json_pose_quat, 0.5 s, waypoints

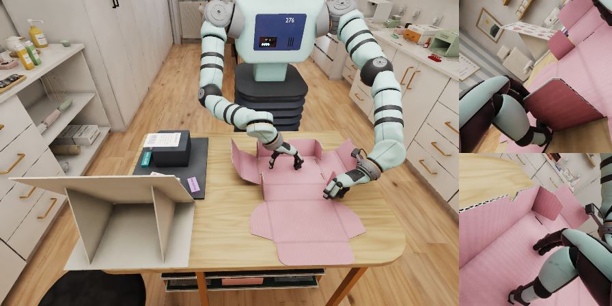R 489 -14 14, 1 1 -100, 0 100 1, 71, tips 14 -4 104, 18 79 105, 4 80 104. L 642 88 22, 16 -34 -93, -38 84 -38, 14, tips 14 -21 91, 14 -58 91, 5 -37 62. Base. Camera 1079 -216 565, -77 2 -64, 3 100 0
{"right": {"position": [0.489, -0.014, 0.014], "rotation": [0.007, -0.002, 1.000, 0.006], "gripper": 0.071, "thumb": [0.014, -0.004, 0.104], "index": [0.018, 0.079, 0.105], "middle": [0.004, 0.080, 0.104]}, "left": {"position": [0.642, 0.088, 0.022], "rotation": [0.041, -0.207, 0.959, -0.188], "gripper": 0.014, "thumb": [0.014, -0.021, 0.091], "index": [0.014, -0.058, 0.091], "middle": [0.005, -0.037, 0.062]}, "base": [0.000, 0.000, 0.000]}

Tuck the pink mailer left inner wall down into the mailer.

{"right": {"position": [0.488, -0.016, 0.000], "rotation": [0.003, -0.002, 1.000, 0.000], "gripper": 0.068, "thumb": [0.013, 0.000, 0.104], "index": [0.018, 0.080, 0.105], "middle": [0.004, 0.079, 0.106]}, "left": {"position": [0.623, 0.088, 0.046], "rotation": [0.027, -0.145, 0.971, -0.189], "thumb": [0.015, -0.020, 0.091], "index": [0.014, -0.057, 0.091]}}
